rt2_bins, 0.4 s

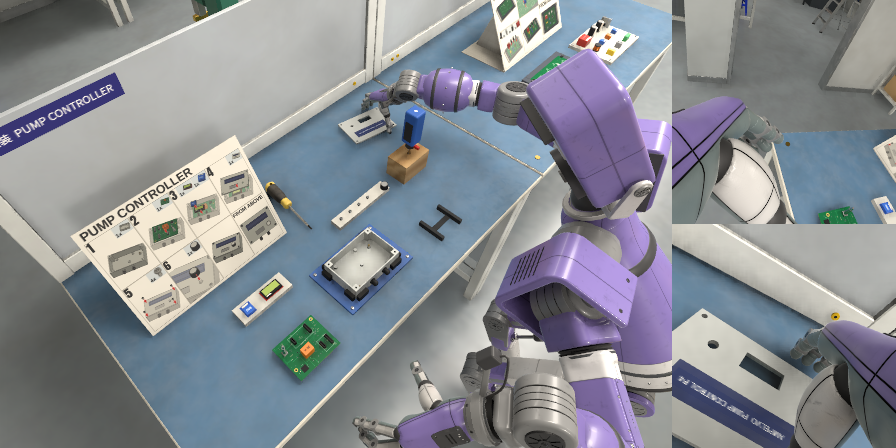R 730 -367 15, 4 1 -100, 89 -45 3, 96, tips 15 -21 118, 21 116 117, 4 118 118, -12 117 116. L 275 499 318, 67 -33 -66, -28 -94 18, 96, tips 15 12 123, 21 -106 124, 4 -106 125, -13 -107 122. Base. Camera 236 699 1006, 32 -51 -80, -86 -51 -2

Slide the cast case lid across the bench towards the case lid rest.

0 128 128 126 128 128 128 0 128 127 128 128 128 129 128 127 129 128 127 129 128 128 128 128 128 128 0 128 128 128 128 128 128 128 128 128 128 128 128 128 128 128
